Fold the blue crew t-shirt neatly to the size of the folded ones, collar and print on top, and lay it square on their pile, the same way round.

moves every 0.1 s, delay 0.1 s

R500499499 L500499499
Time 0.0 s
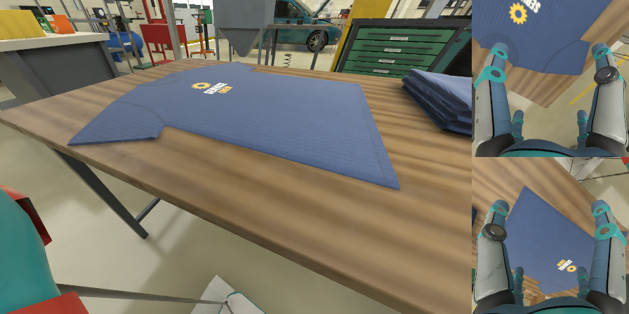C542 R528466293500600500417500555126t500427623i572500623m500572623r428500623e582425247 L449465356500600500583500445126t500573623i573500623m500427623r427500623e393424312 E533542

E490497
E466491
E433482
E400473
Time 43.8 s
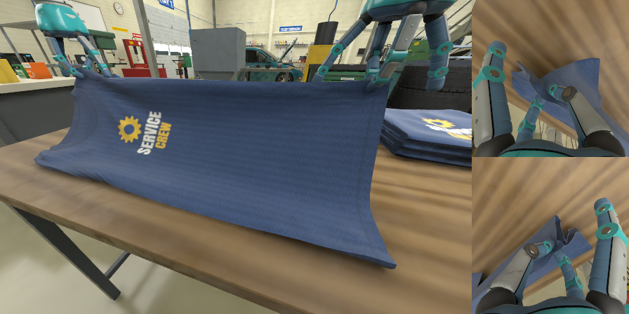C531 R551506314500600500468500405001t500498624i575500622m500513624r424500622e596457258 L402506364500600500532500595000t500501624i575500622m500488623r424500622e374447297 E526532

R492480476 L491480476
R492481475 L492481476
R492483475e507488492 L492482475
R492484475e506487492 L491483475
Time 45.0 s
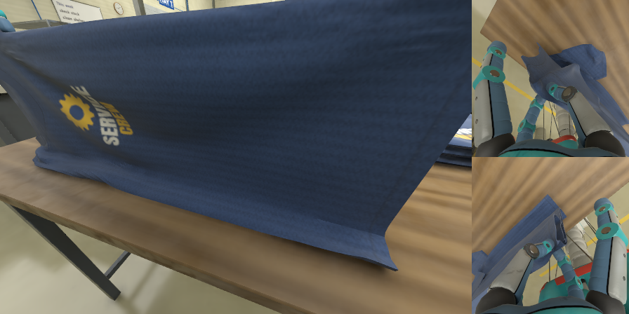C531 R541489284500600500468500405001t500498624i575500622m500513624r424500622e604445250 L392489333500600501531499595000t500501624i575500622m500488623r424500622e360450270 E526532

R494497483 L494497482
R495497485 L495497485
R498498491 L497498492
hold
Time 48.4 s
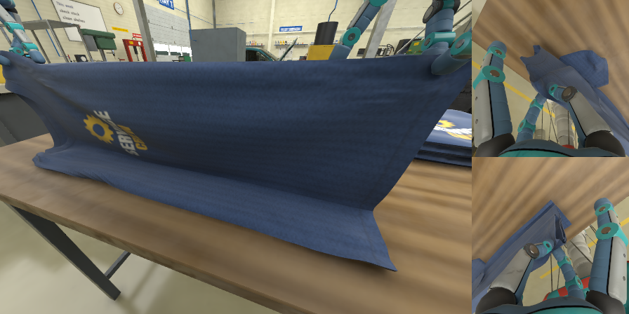C531 R543501290500600500468500405001t500498624i575500622m500513624r424500622e604452252 L394501339500600500531500595000t500501624i575500622m500488623r424500622e362449275 E526532

R506521516 L505521516
R505521516 L505521516
R505521516 L505521516
R505521516 L505520516
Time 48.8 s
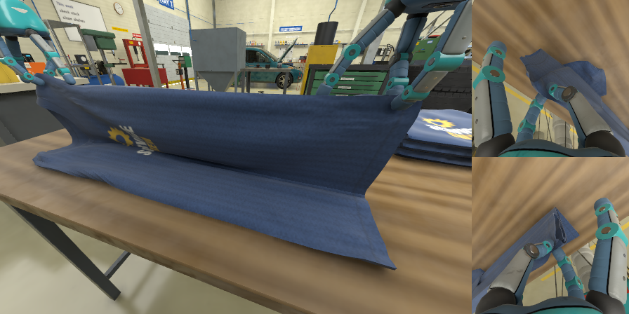C531 R546510297500600500468500405001t500498624i575500622m500513624r424500622e603458254 L397510347500600500532500595000t500501624i575500622m500488623r424500622e365448282 E526532

R506519516 L505519516
R506517516 L505518516
R505517516 L505517516
R505515516 L505516516
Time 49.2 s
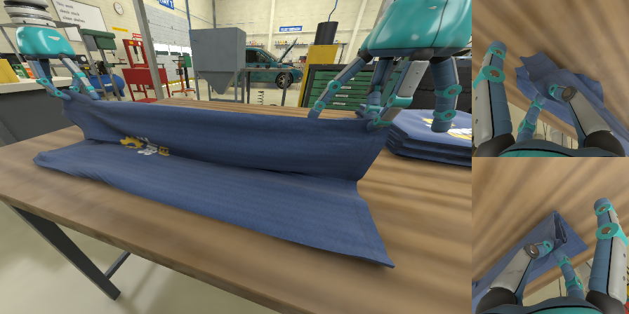C531 R548519305500600500468500405001t500498624i575500622m500513624r424500622e601463256 L399519354500600500532500595000t500501624i575500622m500488623r424500622e369448290 E526532

R505514515 L505514515
R505513514 L505513514
R504512513 L505511513e512500516
R503510511 L503510511
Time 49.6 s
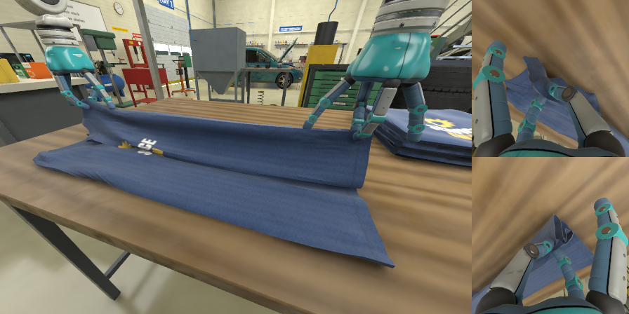C531 R550526312500600500468500405001t500498624i575500622m500513624r424500622e598468258 L401526361500600500532500595000t500501624i575500622m500488623r424500622e374449298 E526532

R503508509 L503507509
R502504504 L501505505
hold
R500498499
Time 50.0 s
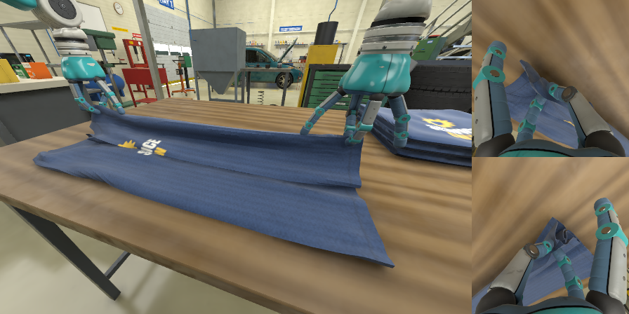C531 R552530315500600500468500405001t500498624i575500622m500513624r424500622e596470259 L403530365500600500532500595000t500501624i575500622m500488623r424500622e377449302 E526532

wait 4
R499498499
hold
hold
R500498499
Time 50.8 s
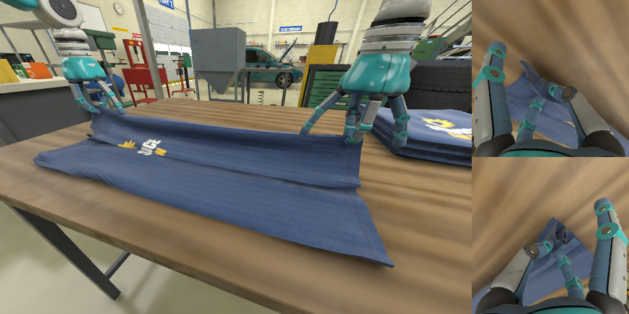C531 R552530315500600500468500405001t500498624i575500622m500513624r424500622e596470259 L403530365500600500532500595000t500501624i575500622m500488623r424500622e377449302 E526532

hold
R501499501 L500499501
R502500505 L502500505
R503502509 L503502508
R503504511 L504504510
R504506511e493501503 L504505512
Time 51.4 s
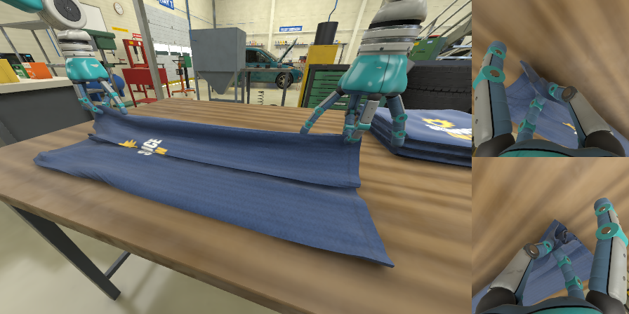C531 R552531318500600500468500405001t500498624i575500622m500513624r424500622e595471260 L404531367500600500532500595000t500501624i575500622m500488623r424500622e379450304 E526532

R504506512 L504506513
R504506513 L504507513
R504508513 L504508512
R504509512 L504509512
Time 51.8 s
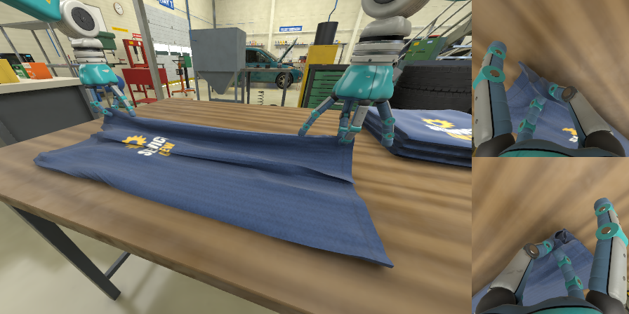C531 R554534323500600500468500405001t500498624i575500622m500513624r424500622e591472262 L405534372500600500532500595000t500501624i575500622m500488623r424500622e384452309 E526532

R503509511 L504509511
R502509510 L504509510
R502509510 L504510509
R502509508 L504509507
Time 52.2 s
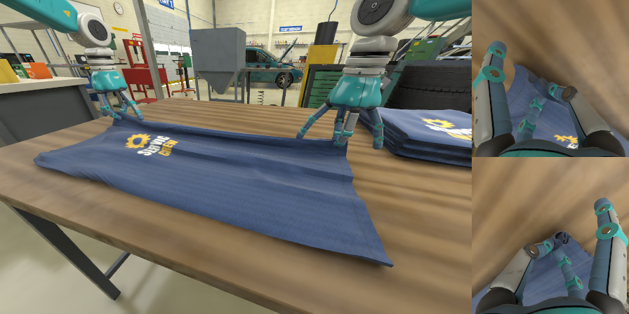C531 R556539328500600500468500405001t500498624i575500622m500513624r424500622e586475263 L407539377500600500532500595000t500501624i575500622m500488623r424500622e388455314 E526532

R501508506 L503508505
R500505504 L502504504
L501501501
R500499500
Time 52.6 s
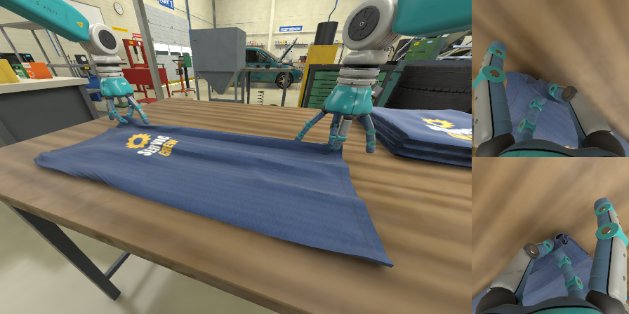C531 R556542331500600500468500405001t500498624i575500622m500513624r424500622e582478265 L409543380500600500532500595000t500501624i575500622m500488623r425500622e391458317 E526532

hold
hold
R500499500t500526480 L500499501t500475480m500534473
R500499501t500513489i505500498m500476483r496500498 L500499502t500488490i504500498m500523484r496500498
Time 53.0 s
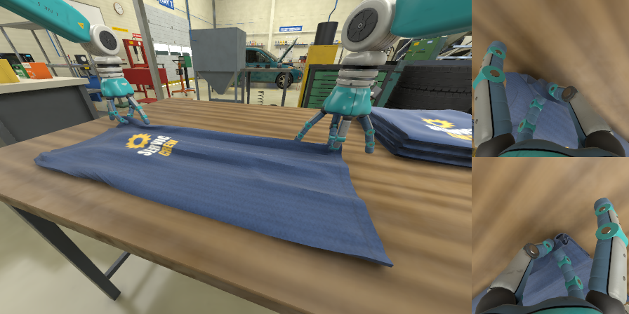C531 R556543332500600500468500405001t500498624i575500622m500513624r424500622e582478265 L409543380500600500532500595000t500501624i575500622m500488623r425500622e391458317 E526532

R500500502t500490499i512500494m500505498r488500494 L501500502t500512499i512500494m500494498r488500494
R501499502t500465501i516500490m500530500r485500491 L501500502t500539502i516500490m500469501r485500491
R501499503t500455500i513500491m500537500r487500492 L501499502t500545500m500463501r487500492
R501498503t500464499m500533500 L501498502t500535499i507500494m500467501
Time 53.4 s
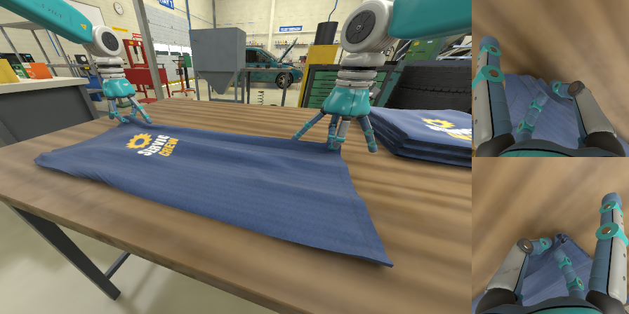C531 R557543333500600500468500405015t500488624i586500617m500517622r414500617e580478265 L409543381500600500532500595016t500513624i586500617m500483622r414500617e392459318 E526532

R500498502t500482498i505500496m500516499r495500496 L501498503t500516497i505500496m500484499r495500496
R500497502t500495499 L501497503t500504499
R500495502i504500497r497500497 L501495502m500499500r497500497
R500492502t500501500i503500497r497500497 L501492501r497500497
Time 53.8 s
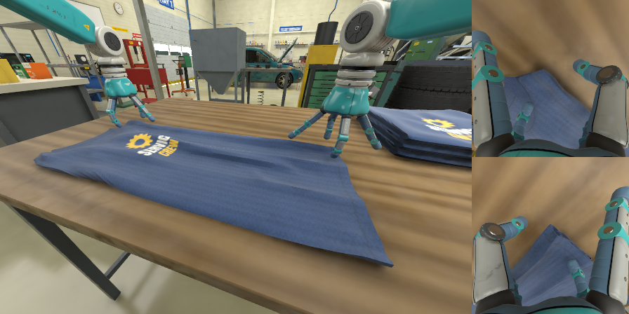C531 R557543334500600500468500405081t500453623i591500613m500547623r408500612e578478266 L410543383500600500532500595081t500547623i590500614m500453623r408500613e394460319 E526532

R500487500i503500497r497500497 L500487501i503500497r497500497
R500483499i504500497r495500496 L499483500i503500497r498500498
R500479498 L499479498
R499477496 L499476496i506500495
